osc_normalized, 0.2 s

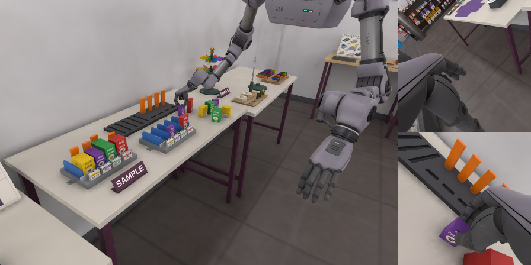R 197 -551 63, 0 0 -100, 42 -91 0, 18, tips 15 31 124, 22 65 125, 5 64 126, -11 40 63, -27 38 57. L 487 386 220, 0 0 -100, -100 0 0, 96, tips 15 12 123, 26 -105 124, 5 -106 125, -16 -106 122, -40 -102 103. Base. Camera 1101 571 660, -60 -64 -47, -74 67 4

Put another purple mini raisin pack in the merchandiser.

[0.000, 0.000, 0.100, 0.000, 0.000, 0.000, 0.93, -0.008, 0.001, 0.001, 0.000, 0.000, 0.000, 0.000, 0.000, 0.000, 0.000, 0.000, -0.016, 0.000, 0.000, -0.009, 0.000, 0.000, 0.000, 0.000, 0.000, 0.000, -1.00, 0.000, 0.000, 0.000, 0.000, 0.000, 0.000, 0.000, 0.000, 0.000, 0.000, 0.000, 0.000, 0.000, 0.000, 0.000, 0.000, 0.000, 0.000]
